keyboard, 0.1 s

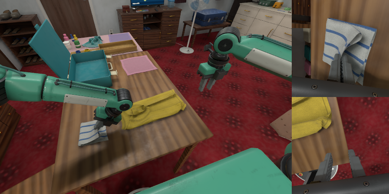R 269 375 424, 0 100 1, 96 -1 28, 32. L -231 523 310, -66 73 -17, 71 68 18, 2. Base. Head -18 46. Camera 570, 0 72 70, 100 0 0

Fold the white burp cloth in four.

L> d3 f4 k1 j1 x2
